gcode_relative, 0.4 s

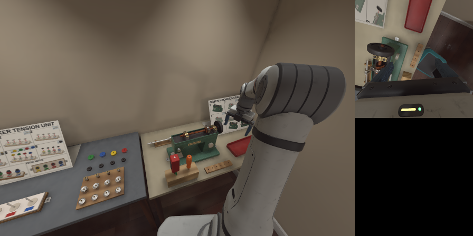R 516 -201 290, 0 0 -100, -76 -65 1, 110. Base. Camera 10 147 767, 79 -3 -62, -4 -100 0

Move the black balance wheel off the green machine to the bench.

G91 G1 X72.9 Y55.6 Z12.0 A0.0 B-0.2 C-19.7 S110.0
